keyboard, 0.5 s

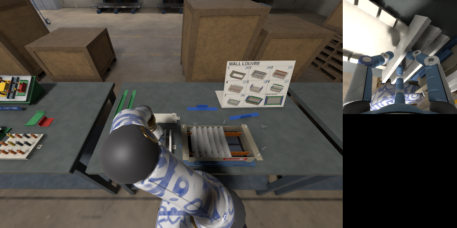R -66 649 354, 20 98 -1, 98 -20 0, 32, tips 0 -24 147, 21 12 147, -21 12 147. Base. Head 0 49. Camera 1546, 0 75 66, 100 0 0

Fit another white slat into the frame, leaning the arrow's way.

> f4 x1 thumb 0 2 0 index -2 0 0
